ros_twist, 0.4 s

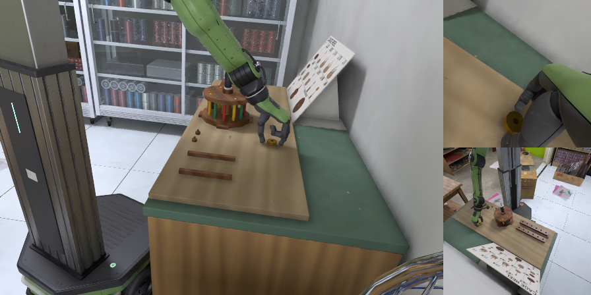R 208 -608 771, 0 0 -100, 34 -94 0, 25, tips 15 19 125, 15 74 126, 7 43 75, -10 40 66. Base. Camera -583 -832 1169, 79 39 -48, 47 -88 7

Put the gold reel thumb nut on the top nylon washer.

twist: {linear: {x: 0.000, y: 0.000, z: 0.000}, angular: {x: 0.00, y: 0.00, z: 0.00}}
gripper: {position: 0.013}
thumb: {thumb_x: 0.000, thumb_y: 0.015, thumb_z: -0.002}
index: {index_x: 0.000, index_y: -0.012, index_z: -0.002}
middle: {middle_x: 0.000, middle_y: 0.000, middle_z: -0.003}
ring: {ring_x: 0.000, ring_y: 0.000, ring_z: -0.003}
cmd_vel: {linear: {x: 0.000, y: 0.000}, angular: {z: 0.000}}
